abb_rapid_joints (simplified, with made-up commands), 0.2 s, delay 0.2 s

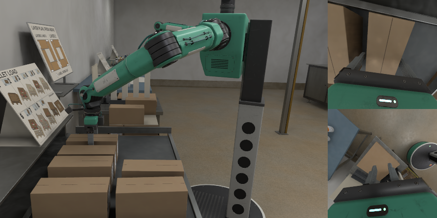R joints 98 61 -91 61 91 -96 -77, 656 -607 1159, 2 1 -100, -98 22 -1, 33. L joints 57 77 -87 89 82 -60 -141, 481 577 840, 0 0 -100, 43 -90 0, 99. Torso joints 736. Base. Camera -124 1448 1267, 31 -91 -26, -94 -34 4
T_ROB_R: MoveAbsJ [98.0,60.8,-91.2,60.8,91.4,-95.7,-77.3], v10, fine, tool0;
T_ROB_R: g_MoveTo 33.0;
T_ROB_L: MoveAbsJ [56.5,76.8,-87.1,88.9,82.4,-60.3,-140.7], v10, fine, tool0;
T_ROB_L: g_MoveTo 99.4;
Set_torso [736.0];
Set_base [0.0,0.0,0.0];

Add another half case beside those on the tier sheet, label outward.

T_ROB_L: MoveAbsJ [56.4,76.8,-87.1,89.2,81.7,-59.9,-140.1], v10, fine, tool0;
T_ROB_L: g_MoveTo 66.4;
